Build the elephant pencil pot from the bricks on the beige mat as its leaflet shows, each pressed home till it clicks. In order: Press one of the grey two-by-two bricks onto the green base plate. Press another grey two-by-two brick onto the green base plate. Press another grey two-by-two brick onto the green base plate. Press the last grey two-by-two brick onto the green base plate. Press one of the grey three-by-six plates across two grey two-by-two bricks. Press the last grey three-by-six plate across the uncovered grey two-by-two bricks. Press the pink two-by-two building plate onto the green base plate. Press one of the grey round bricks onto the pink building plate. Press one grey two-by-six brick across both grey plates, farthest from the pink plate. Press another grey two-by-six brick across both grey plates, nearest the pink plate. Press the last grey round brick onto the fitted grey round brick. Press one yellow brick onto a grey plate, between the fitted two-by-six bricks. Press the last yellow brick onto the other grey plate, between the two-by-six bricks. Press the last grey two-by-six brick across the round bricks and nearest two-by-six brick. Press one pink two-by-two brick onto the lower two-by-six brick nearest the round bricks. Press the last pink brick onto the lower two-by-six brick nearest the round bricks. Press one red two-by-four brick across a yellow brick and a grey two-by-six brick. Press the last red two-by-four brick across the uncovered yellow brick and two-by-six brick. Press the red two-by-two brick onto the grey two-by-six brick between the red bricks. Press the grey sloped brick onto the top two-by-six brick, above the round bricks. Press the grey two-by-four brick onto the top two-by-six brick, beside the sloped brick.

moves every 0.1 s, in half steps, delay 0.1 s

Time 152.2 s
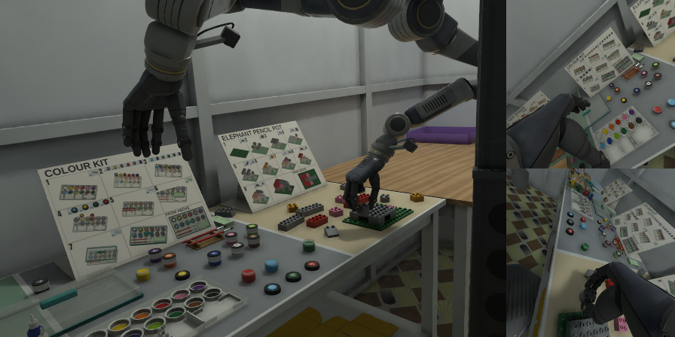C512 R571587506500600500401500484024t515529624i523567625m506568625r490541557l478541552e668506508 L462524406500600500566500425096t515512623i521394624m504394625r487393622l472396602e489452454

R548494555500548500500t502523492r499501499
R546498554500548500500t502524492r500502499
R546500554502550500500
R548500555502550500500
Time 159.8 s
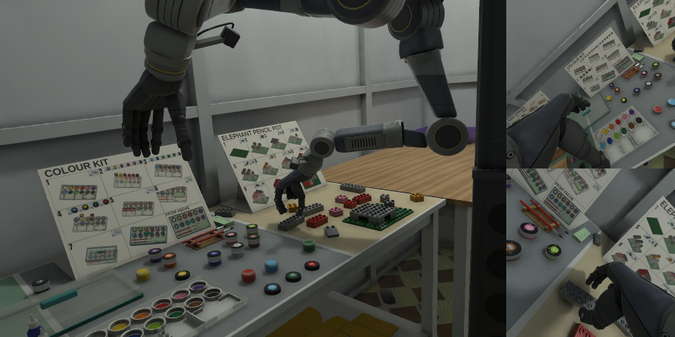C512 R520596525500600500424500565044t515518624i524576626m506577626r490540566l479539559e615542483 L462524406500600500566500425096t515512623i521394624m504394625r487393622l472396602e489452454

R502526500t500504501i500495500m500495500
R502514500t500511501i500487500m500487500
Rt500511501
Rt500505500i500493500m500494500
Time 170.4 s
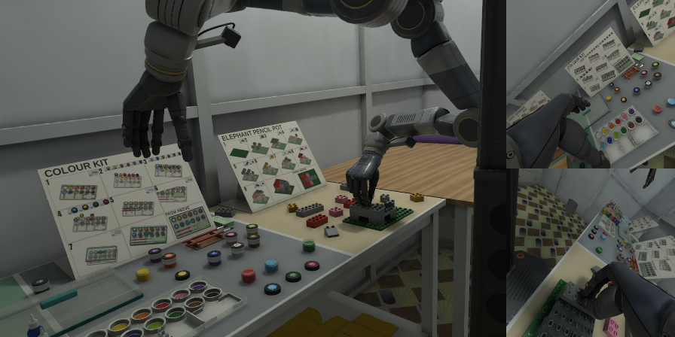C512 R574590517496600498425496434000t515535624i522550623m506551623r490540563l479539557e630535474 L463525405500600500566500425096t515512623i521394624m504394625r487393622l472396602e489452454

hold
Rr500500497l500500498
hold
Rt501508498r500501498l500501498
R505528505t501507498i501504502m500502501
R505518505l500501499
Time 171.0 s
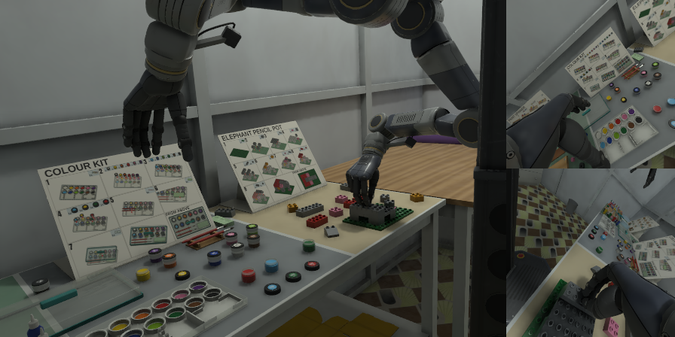C512 R574590517497600498425496434000t515536624i522550623m506551623r490540559l479540553e630535474 L463525405500600500566500425096t515512623i521394624m504394625r487393622l472396602e489453454

R505508505t501505498i501504502m500503501r500500501l500500501
R505500503500500500500t500499500i501508503m500507502r500500502
R504494501t500496501i501509502m500508502r500500506l500499504
R500486500t500494501i501509501m500507501r500500504
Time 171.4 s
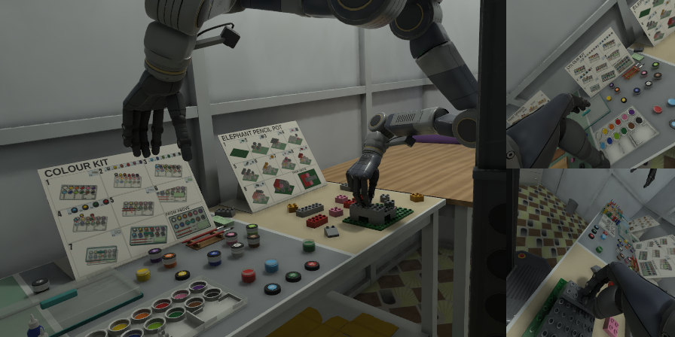C512 R574590518497600497425496434001t515538624i523553624m506554624r490540559l479541553e630535474 L462524406500600500566500425096t515512623i521394624m504394625r487393622l472396602e489453454

R495468503500508500500t500488500i500514500m500512500
R490456510500518500500t500486500i500514500m500513500r500500502l500500502
R477466522500532500500i500510500
R465484532502546500500r500500502l500500502
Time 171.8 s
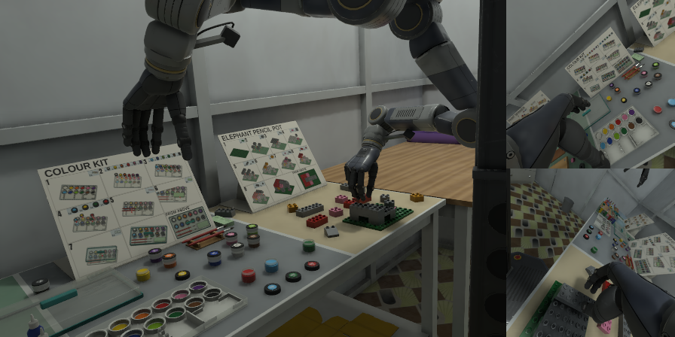C512 R572583519497600498419496442031t515524624i524571625m506570625r490540564l478540557e629535473 L462524406500600500566500425096t515512623i521394624m504394625r487393622l472396602e489452454

R460496535502552498500r500500502
R462502535500554498500
R462504535500554500500l501499501
R460504535502552500500
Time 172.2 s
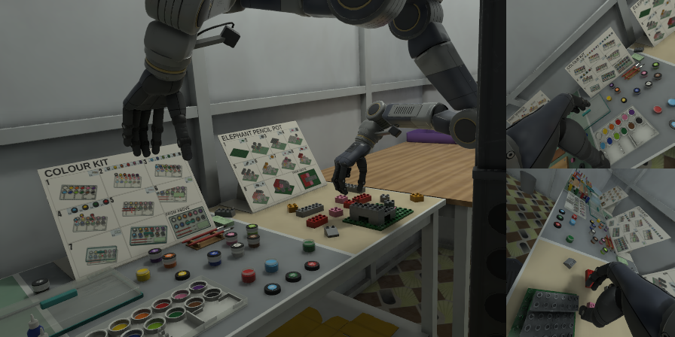C512 R565582526498600499404498472037t515520625i524573625m506573625r490540566l478540559e627535471 L462524406500600500566500425096t515512623i521394624m504394625r487393622l472396602e489452454

R460504535502552500500
R460502535500554500500
R460504535500554498500
R460504537500554498500
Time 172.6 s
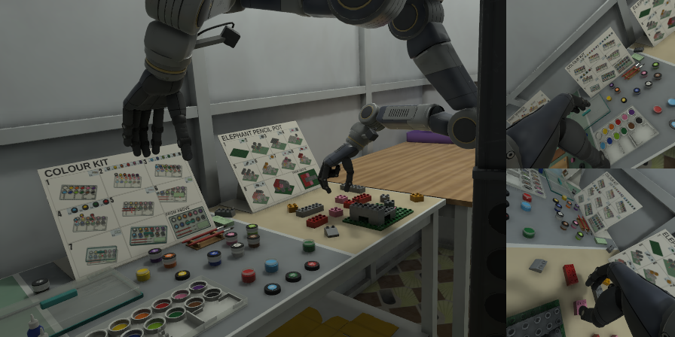C512 R555583534498600500401498513038t515520625i524573625m506573625r491540566l479539559e625535471 L462524406500600500566500425096t515512623i521394624m504394625r487393622l472396602e489452454

R460504537502554500500
R460504535500552500500
R460504535500552500500
R462508535500554500500
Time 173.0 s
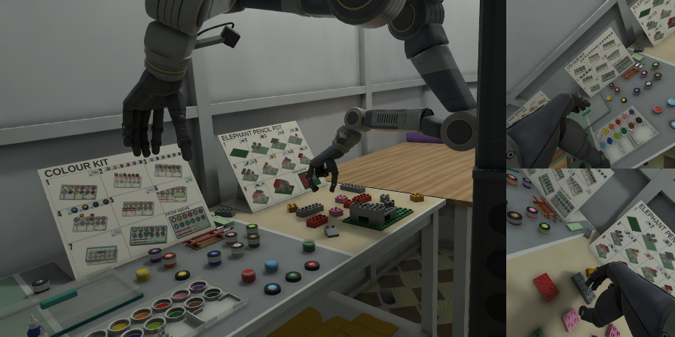C512 R546584542499600500414500550038t515520625i524573625m506573625r491540566l479539559e621538473 L462524406500600500566500425096t515512623i521394624m504394625r487393622l472396602e489452454

R465520532500550500500
R470534529500542500500
R482544517500526500500
R495544503
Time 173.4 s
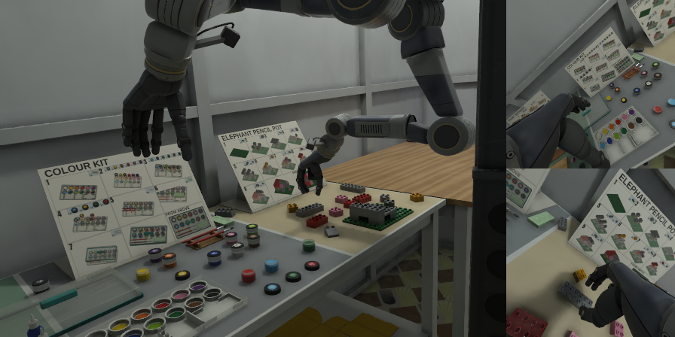C512 R538588549500600500437500578038t515520625i524573625m506573625r491540566l479539559e616541480 L462524406500600500566500425096t515512623i521394624m504394625r487393622l472396602e489452454

R502526498
hold
hold
hold
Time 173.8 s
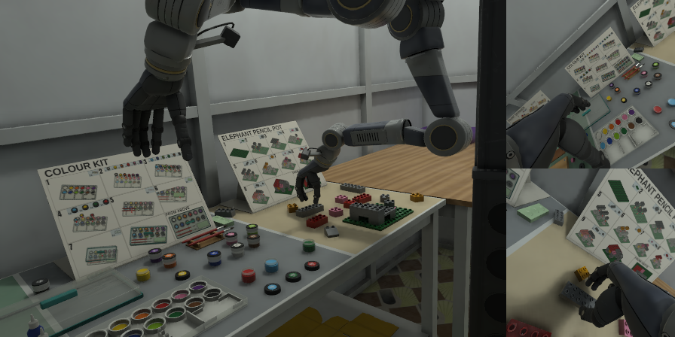C512 R537594550500600500441500581038t515520625i524573625m506573625r491540566l479539559e615541481 L462524406500600500566500425096t515512623i521394624m504394625r487393622l472396602e489452454

R502516500
R502534500
R504536501502502500500
R504528501t500505500i500496500m500496500
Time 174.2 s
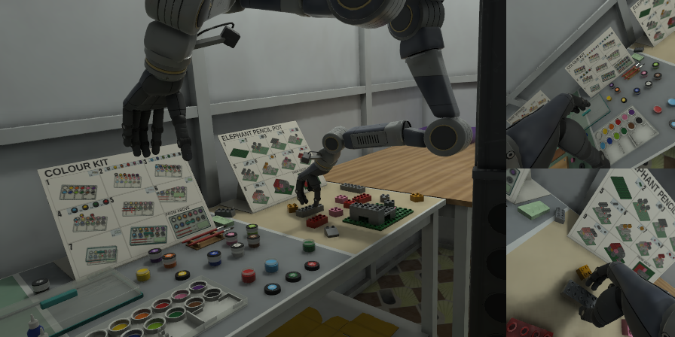C512 R537598550500600500441500580038t515520625i524573625m506573625r491540566l479539559e615541481 L462524406500600500566500425096t515512623i521394624m504394625r487393622l472396602e489452454

R502514498t500506500i500490500m500495500
Ri500496500m500495500
Rt500502500i500498500m500495500
Ri499498500m500499500
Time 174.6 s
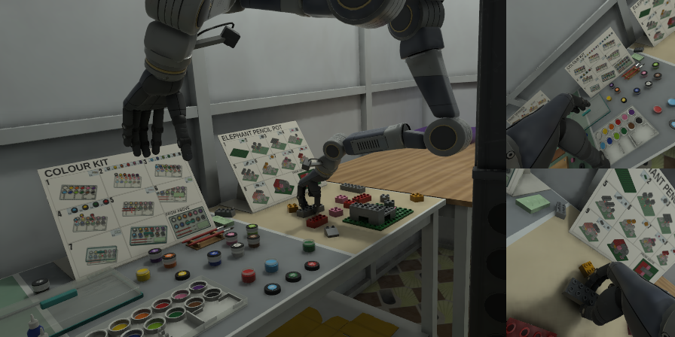C512 R537602550500600500441500581029t515524625i524567626m506569626r491540566l479539559e615541481 L462524406500600500566500425096t515512623i521394624m504394625r487393622l472396602e489452454

R502500500t501516496i499491498m500494497r500500498l500500499
Rt503530490i498485496m500488495r500500497l500500497
Rt504536486i498482494m500484493
R502498500t504533487r500500497l501500497
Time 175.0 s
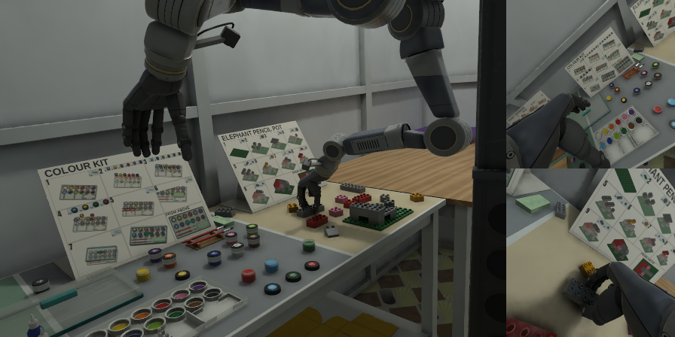C512 R538602550500600500441500581026t515525624i524567625m506567625r491540565l479539558e615541481 L462524406500600500566500425096t515512623i521394624m504394625r487393622l472396602e489452454

R502490500r499500497l501501497
R502480498t503531488
R502466498t503529490i497483495m498486495r500500497l500500498
R501454496500498498500t503527491i497485495m498487495l500500498
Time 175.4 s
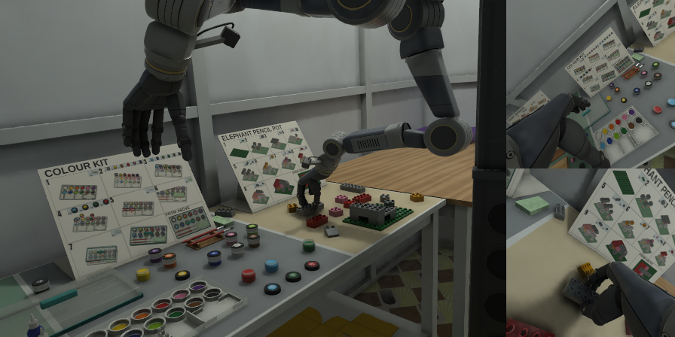C512 R538600550500600501441499581026t515526624i524567625m507567625r490540561l479540554e615541481 L462524406500600500566500425096t515512623i521394624m504394625r487393622l472396602e489452454

R503440476506490491500t503525492i498486496m499488496r500501497l500500498e504496493
R505432454511480484500t502523493m500489496l500501498e513492484
R514444442514470482500t502522493i499487496r500501498
R523464437511460486500m500490496r500501498l500501499
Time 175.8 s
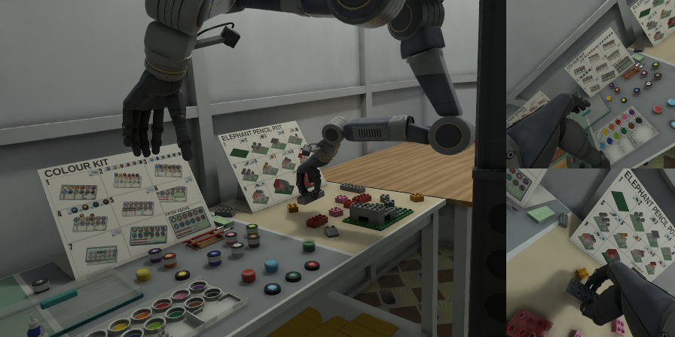C512 R538587545506600505435500576026t515526624i524567626m506567625r490541558l479540552e617540478 L462524406500600500566500425096t515512623i521394624m504394625r487393622l472396602e489452454

R533478439506454491500t502521494i498488497l500501499
R540484443503450496500t502522493m499489496r499501499
R545488448500448498500t503523493i498487496r499501499l500501500
R548490453500448498500
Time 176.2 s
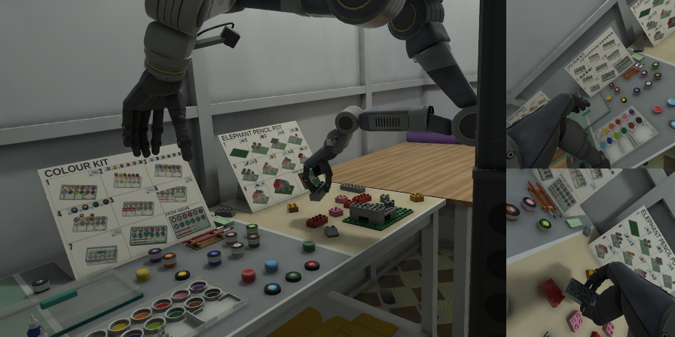C512 R545581532510598514414501551026t515526624i524567626m507567625r490542556l478541551e627534470 L462524406500600500566500425096t515512623i521394624m504394625r487393622l472396602e489452454

R551490459498448498500t503524493i498486496r500501499
R555490468496450497500
R559490479496450497500t503525492m500488496
R562490488497450495500
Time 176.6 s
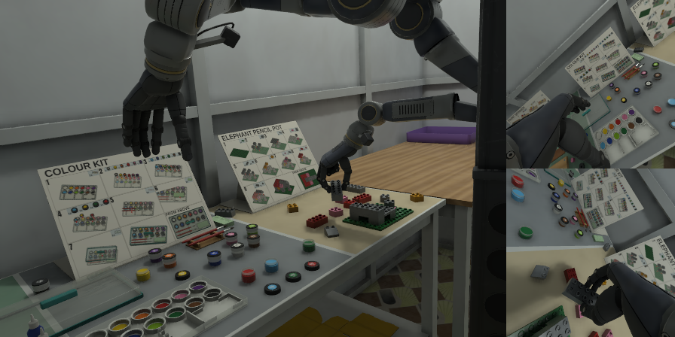C512 R555579523505598516401503514026t515526624i524566626m506567625r490543556l478542551e642526469 L462524406500600500566500425096t515512623i521394624m504394625r487393622l472396602e489452454

R564492497495452495500
R567496503493452494500
R565502509491452496500e523494535
R560510514490454498500e512502539
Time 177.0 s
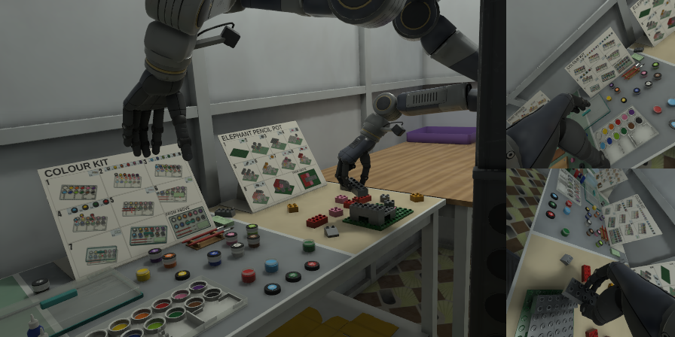C512 R569577522503599515403506477026t515526624i524566626m507567625r490543556l478542551e653521477 L462524406500600500566500425096t515512623i521394624m504394625r487393622l472396602e489452454

R558518518488456500500t502524493i498487496m499489496
R553524521486458499500
R545532521486462499500
R537542518488470500500
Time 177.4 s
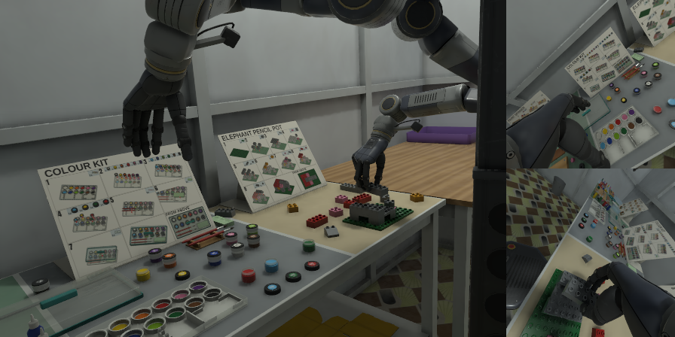C512 R583582527499600505419502442026t515525624i524566626m506567625r490543556l478542551e654523489 L462524406500600500566500425096t515512623i521394624m504394625r487393622l472396602e489452454

R523546509492482498500
R508544502
R500526498t503523493i499488496m500490496
hold
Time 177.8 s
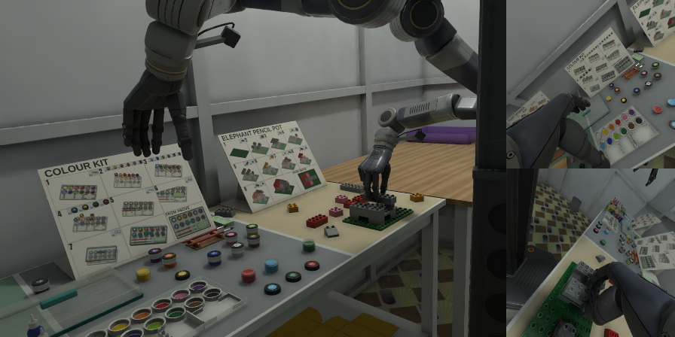C512 R586590528500600500426499433026t515525624i524566626m506567625r490543556l478542551e653525493 L462524406500600500566500425096t515512623i521394624m504394625r487393622l472396602e489452454

R502500498
hold
Rt503525492i498487496m499489496
hold
hold
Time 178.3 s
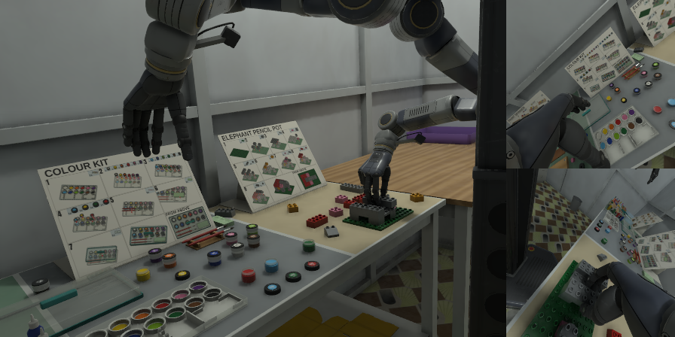C512 R586592528500600500426500433026t515525624i525566625m506567625r490543556l478542551e653525493 L462524406500600500566500425096t515512623i521394624m504394625r487393622l472396602e489452454

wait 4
R498500498502502500500
R496502499502504500500
R496502499
R498504498
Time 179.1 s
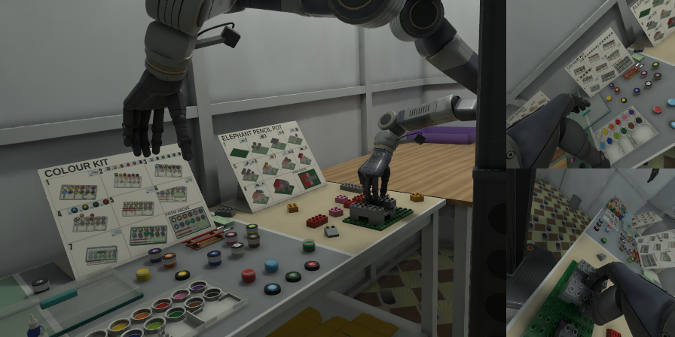C512 R586592528500600501425500434026t515525624i525566625m506567625r490543556l478542551e653525493 L462524406500600500566500425096t515512623i521394624m504394625r487393622l472396602e489452454

R500504498
R502504498
R502504498
R500504498
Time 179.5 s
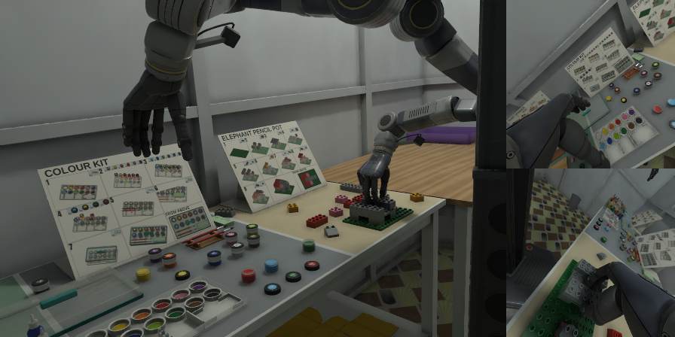C512 R586593528500600501424500435026t515525624i525566625m506567625r490543556l478542551e652525493 L462524406500600500566500425096t515512623i521394624m504394625r487393622l472396602e489452454

R500510500
R502514500
R502518500
R502520500t503527491m499489496
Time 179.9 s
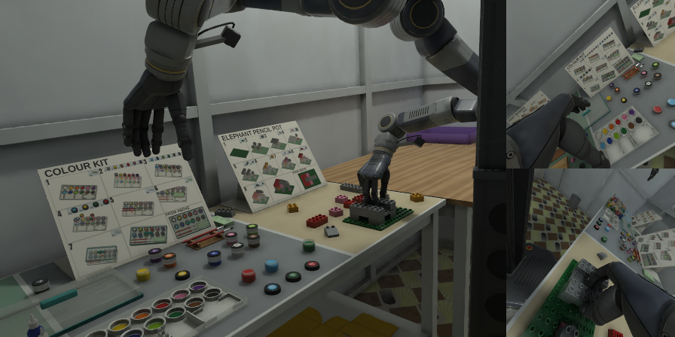C512 R586594528499600501424500435026t515525624i524566625m506566625r490543556l478542551e652526493 L463524406500600500566500425096t515512623i521394624m504394625r487393622l472396602e489452454

R502520500t502529490i497487496m499488495
Rt503530490i497486496
Rt503532489i498485496m500487496
Rt504534487i498484495m500487495
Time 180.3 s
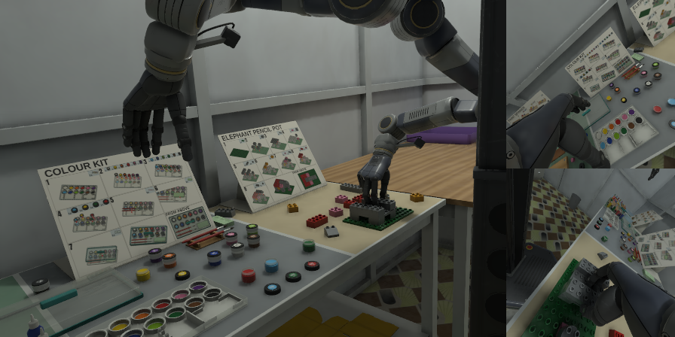C512 R585594528500600501424500435025t515525624i524565625m507565624r490543556l478542551e652526493 L462524406500600500566500425096t515512623i521394624m504394625r487393622l472396602e489452454

Rm500486495
Rt503533488m499487495
R502514500i498485495
R502510500
R502504500t503532489m499488496
R502502500
R502500500t502523493i498489497m500491497
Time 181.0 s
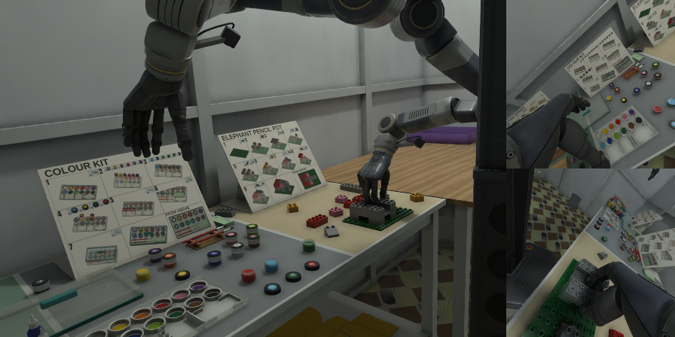C512 R586594528500600501424500435026t515525624i524565625m506566624r490543556l478542551e652526493 L462524406500600500566500425096t515512623i521394624m504394625r487393622l472396602e489453454

Rt501508498i499496499m500497499
Rt500499500i500501500m500500499
Rt500498500i500502500m500502500
Rt500497500i500503500m500503500
Rt500496500i500504500m500504500
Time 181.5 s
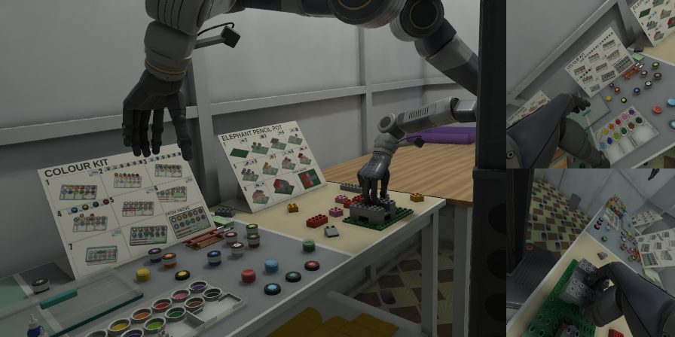C512 R586594528500600501424500435030t515523624i524567625m506567624r490543556l478542551e652526493 L462524406500600500566500425096t515512623i521394624m504394625r487393622l472396602e489452454

Rt500496500i500506500m500506501r500498504l501498502
Rt500498500m500504501r500499504l501497503
Rr500498507l501498506
Rt500501500l500499505
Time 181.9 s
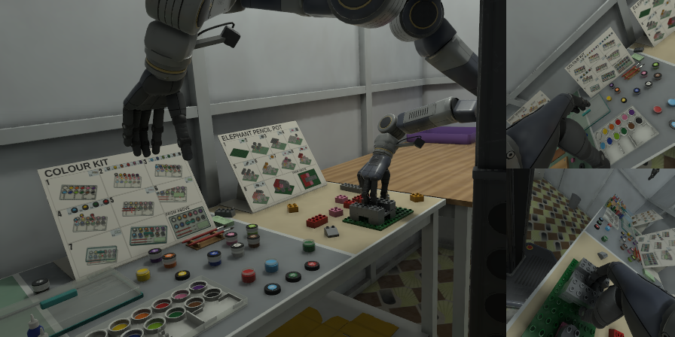C512 R586594528500600501424500435039t515519624i524573625m506573625r490541559l479540553e652526493 L462524406500600500566500425096t515512623i521394624m504394625r487393622l472396602e489452454

R502496498r500500504
R504478499497500504500r500500502l500500502
R508460502494500507500r500500502l501500502
R506470501495500505500r500500502
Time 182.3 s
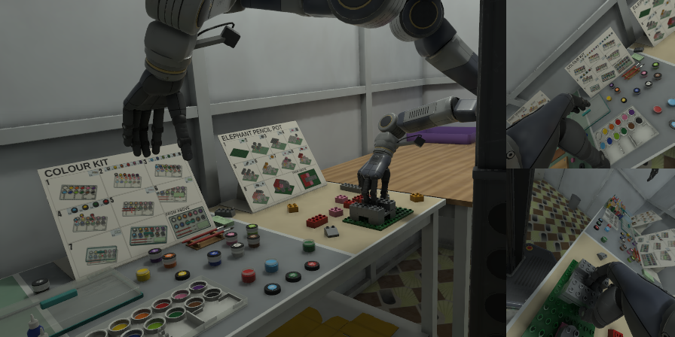C512 R586592528499600500424499435039t515520624i524574625m506573625r490541564l478539558e652525492 L462524406500600500566500425096t515512623i521394624m504394625r487393622l472396602e489452454

Rl500500501
Rr500500501
Rt500504500i500496500m500496500
R502500498t500505500i500495500m500495500
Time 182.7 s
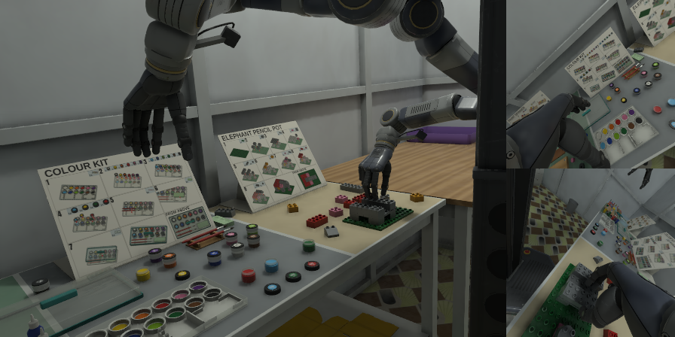C512 R586588528497600497424496435039t515520624i524574625m506573625r490541566l478539559e653525492 L462524406500600500566500425096t515512623i521394624m504394625r487393622l472396602e489452454

Ri500495500m500495500
Rt500504500i500495500m500495500
Rt500504500i500495500m500495500
Rt500504500i500495500m500495500
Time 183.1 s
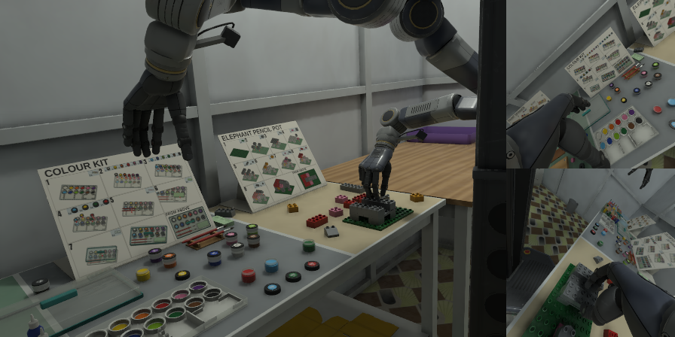C512 R586588528497600497424496435027t515525624i524567625m506567625r490541566l478539559e653525492 L462524406500600500566500425096t515512623i521394624m504394625r487393622l472396602e489452454

Rt500504500i500495500m500495500
Rt500504500i500495500m500495500
Rt500504500i500495500m500495500
Rt500504500i500495500m500495500
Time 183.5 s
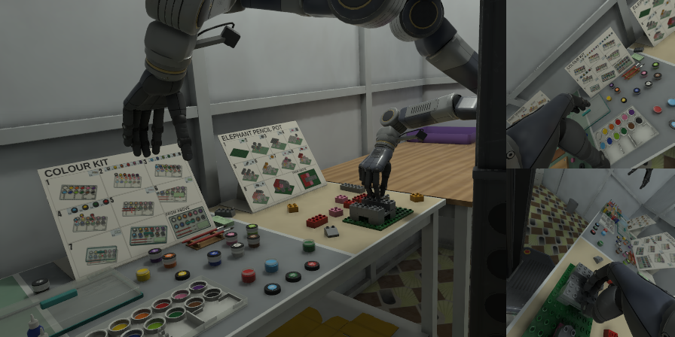C512 R586588528497600497424496435016t515530624i524561626m506561625r490541566l478539559e653525492 L462524406500600500566500425096t515512623i521394624m504394625r487393622l472396602e489452454

Rt500504500i500496500
Rt500504500i500497500
Rt500505500
Rt500504499i499497499m500497499
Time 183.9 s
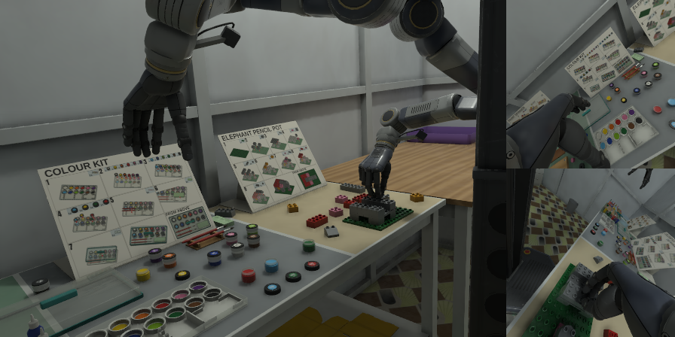C512 R586588528497600497424496435007t515535624i524556626m506556625r490541566l478539559e653525492 L462524406500600500566500425096t515512623i521394624m504394625r487393622l472396602e489452454

R502502500t500502500i500499500m500499500
R502510500
R500520498i500501500
R502528498
